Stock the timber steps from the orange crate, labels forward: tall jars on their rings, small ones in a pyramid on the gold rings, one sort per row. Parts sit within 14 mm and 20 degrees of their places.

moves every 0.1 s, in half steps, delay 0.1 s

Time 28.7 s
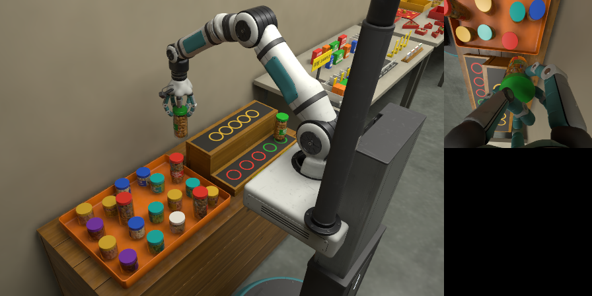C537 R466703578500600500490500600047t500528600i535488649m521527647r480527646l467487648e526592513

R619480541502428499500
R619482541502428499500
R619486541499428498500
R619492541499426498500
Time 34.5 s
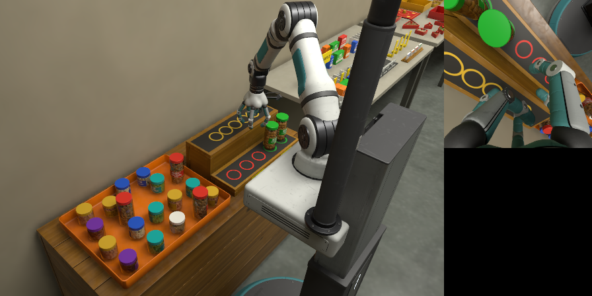C537 R537727598500600500420501439063t500528600i542486647m526537647r473537646l457486647e556591530

R404500448501524502500
R404502448500524500500
R405504450498524501500
R405508450498526501500
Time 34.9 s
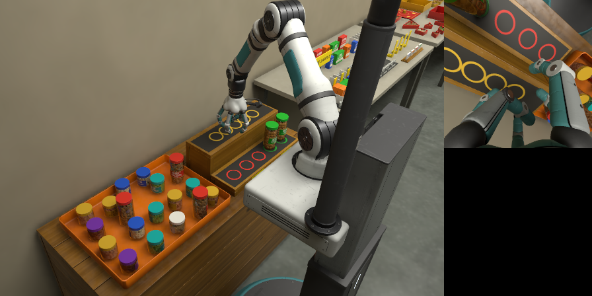C537 R515727587500600500410501456063t500528600i542486647m526537647r473537646l457486647e545590524

R407510449501526502500
R406510447501524502500
R405510450498524501500
R405514450498524501500
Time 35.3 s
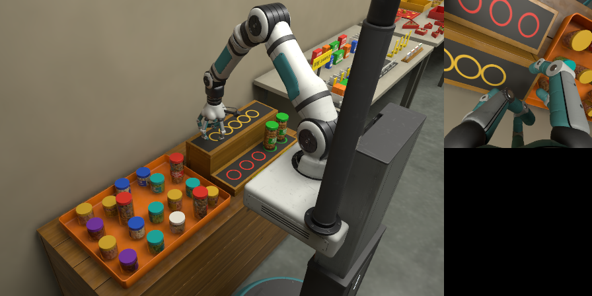C537 R494730576500600500404500474063t500528600i542486647m526537647r473537646l457486647e534592520

R407516449501522502500
R408518451501520502500
R412520453498520501500
R421524457498518501500
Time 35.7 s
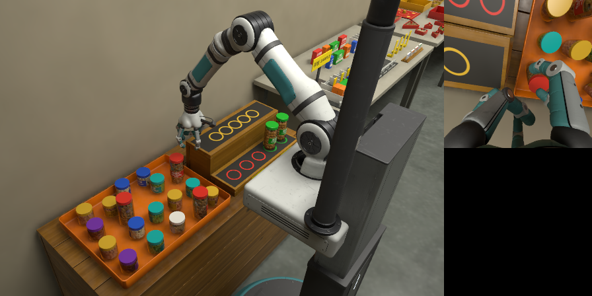C537 R473734565500600500400500491063t500528600i542486647m526537647r473537646l457486647e522597515

R444524470501512502500
R467520482501508502500
R486510492
hold
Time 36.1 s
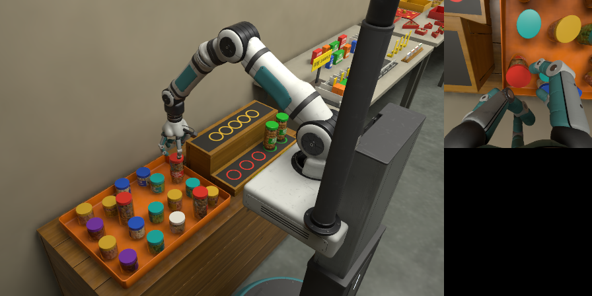C537 R459739558501600500400501501063t500528600i542486647m526537647r473537646l457486647e514604512

hold
hold
hold
hold
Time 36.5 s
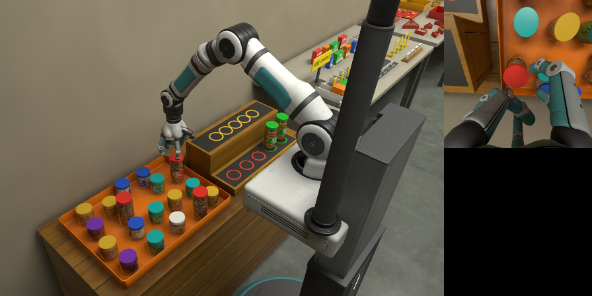C537 R458740558500600500400500502063t500528600i542486647m526537647r473537646l457486647e514604512

R504498502
hold
R505498502
hold
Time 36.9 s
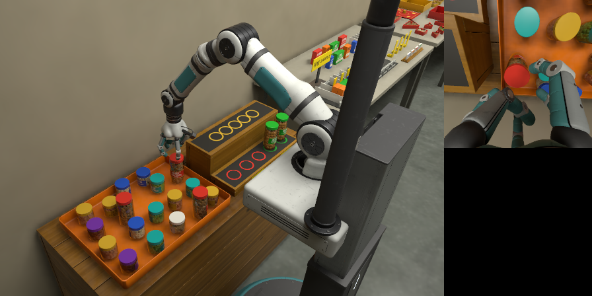C537 R459740558500600500400500502063t500528600i542486647m526537647r473537646l457486647e514604512

hold
R503526501
R504552502
R505554504
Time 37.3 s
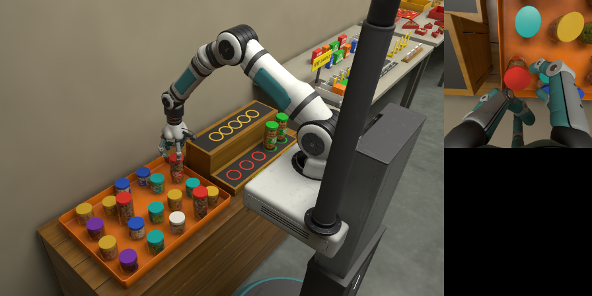C537 R459744558500600500400500502063t500528600i542486647m526537647r473537646l457486647e514606513

R504540502
R503526501
R502514499
R502504499
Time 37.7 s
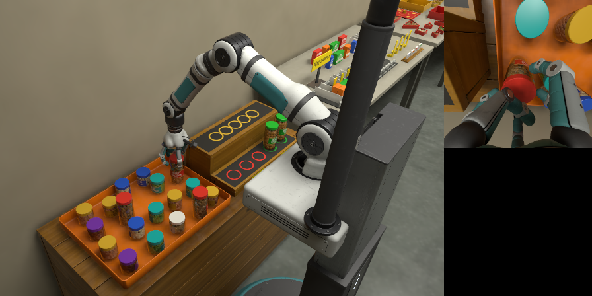C537 R459752559500600500400500502063t500528600i542486647m526537647r473537646l457486647e512613515

hold
hold
Ri489504500m494491500r507491500l511504500
Rl510504501
Ri489504500l510504500
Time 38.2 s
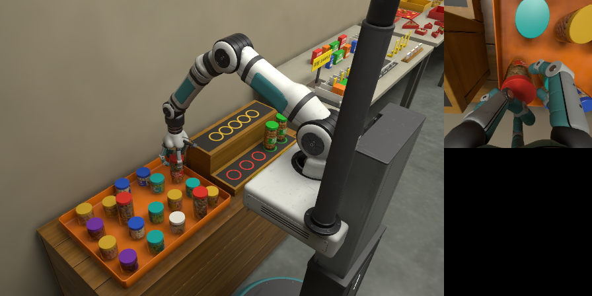C537 R459753559500600500400500502058t500528600i538487647m524534647r476533646l461487647e511613515

Ri492503499l507502499
Ri488504498m497496499r503497500l509503499
Ri486505496m496494498r504495499l513504497
Ri485505495m495492497r505494499
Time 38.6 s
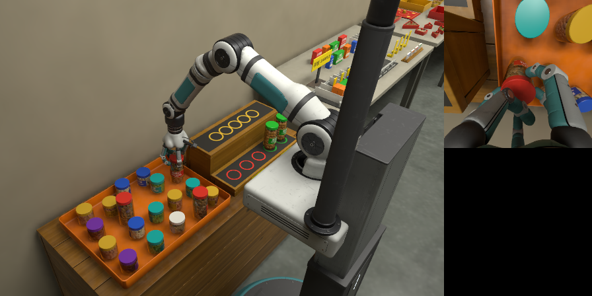C537 R459753559500600500400500502052t500528600i534489648m521530647r478530647l466489648e511613515

Ri483506493m495491496r506492498l515504495
Ri483507493m494490496r507491497l517505494
Rm494489495r508490496
hold
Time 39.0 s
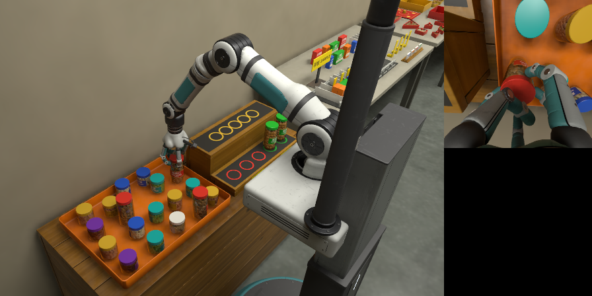C537 R459752559500600500400500501050t500528600i533488648m521529647r479529647l466489648e511613515

hold
R503472501498498501500
R504442500498496501500
R506404503501490502500
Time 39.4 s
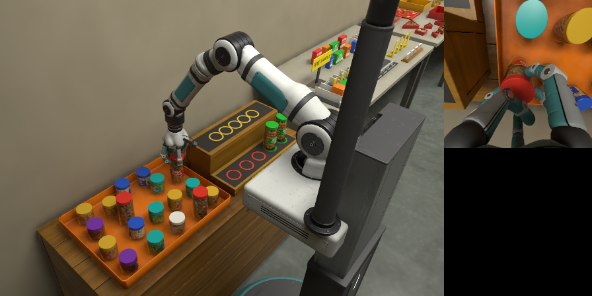C537 R459749559500600500400500500049t500528600i533488648m521527646r479528647l466488648e512612515

R515380506500486500500
R529372511500482500500
R545378518500480500500
R563388526499478498500
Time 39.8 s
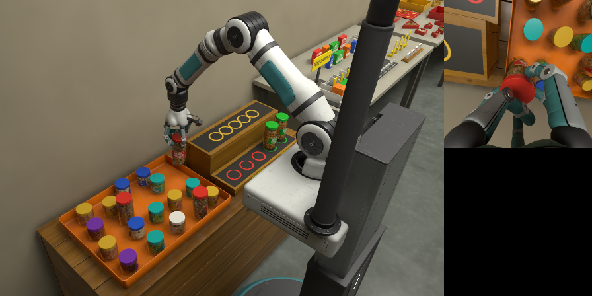C537 R464724560499600500401499489049t500528600i533488648m521527646r479528647l466488648e520595510

R578400532499478498500
R594418536499478498500
R606436541500478500500
R613458546500478500500
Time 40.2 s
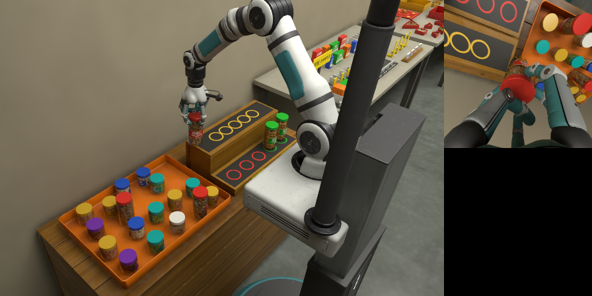C537 R482704568500600500404500472049t500528600i533487648m521527646r479528647l466488648e534581507

R619476548499476498500
R622494548499476498500
R621506547502476499500
R618520546502476499500
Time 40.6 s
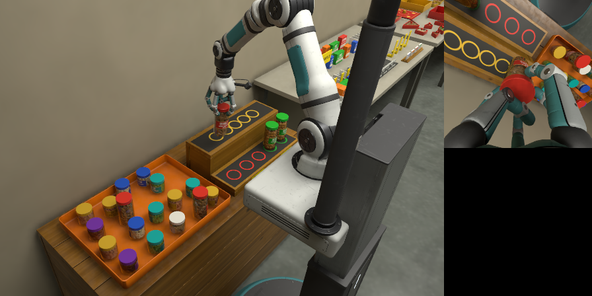C537 R508700579499600499411499455049t500528600i533487648m521527646r479528647l466488648e547576508

R617532544499478498500
R612546544499478498500
R605556544502478499500
R597572537502478499500
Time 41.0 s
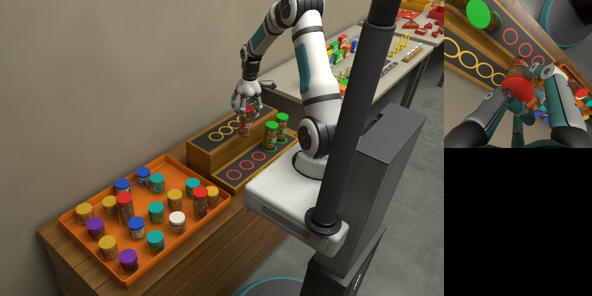C537 R533709589500600499420499440049t500528600i533487648m521527646r479528647l466488648e556578515

R584584531502480499500
R557594520502482499500
R529594511502486499500
R511574503502490499500
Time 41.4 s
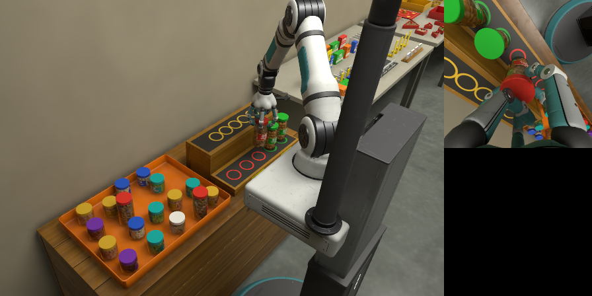C537 R549729595500600499430499429049t500528600i533487648m521527646r479528647l466488648e562588528

R502546499502492499500
R500520496
hold
hold
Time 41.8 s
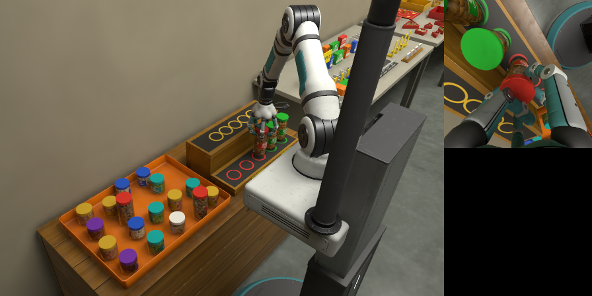C537 R550738595500600499433500426049t500528600i533487648m521527646r479528647l466488648e561595534

hold
hold
hold
R498496497
hold
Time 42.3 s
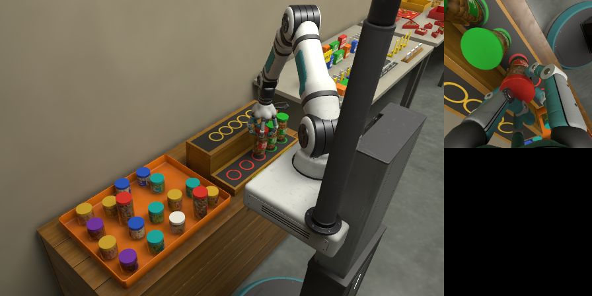C537 R550738595500600499433500426049t500528600i533487648m521527646r479528647l466488648e561595534

R498496497
hold
hold
hold
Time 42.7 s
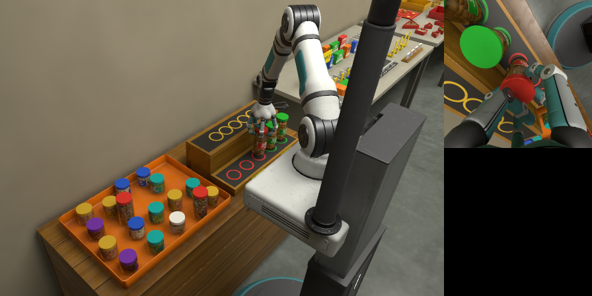C537 R549738595500600499433500426049t500528600i533487648m521527646r479528647l466488648e561595533

R502510499500494500500
R502522499500488500500
R501520497501490502500
R501512497
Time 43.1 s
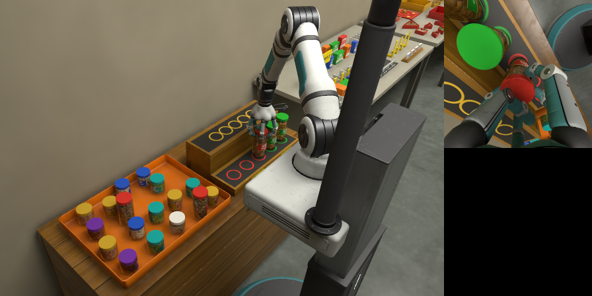C537 R549741595500600499436500423049t500528600i533487648m521527646r479528647l466488648e561597535

hold
hold
R502502499i511496500m507509500r493510500l489496500
Rm506508499r494509499
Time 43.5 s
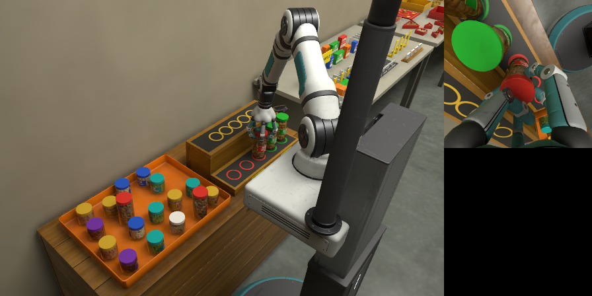C537 R549742595499600500438499422049t500528600i533487648m521527646r479528647l466488648e561598535

Ri510497499r493509499l490497499
Ri508497500m506509499r496506500l492498500
Ri502500499m502504500r499501500l499500499
Ri500501499m500501501
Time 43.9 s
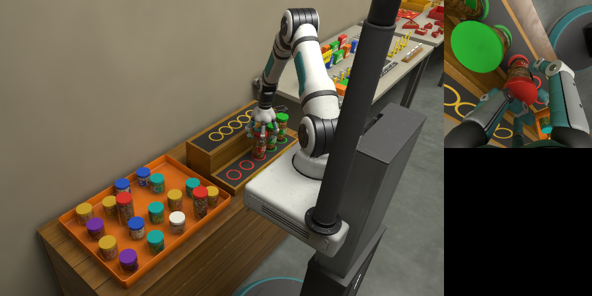C537 R549743595499600500438499422063t500528600i543484647m527536645r473537646l456485648e561598536

Ri498502499m498498501l502501499
Rm498498501r501499500
hold
hold
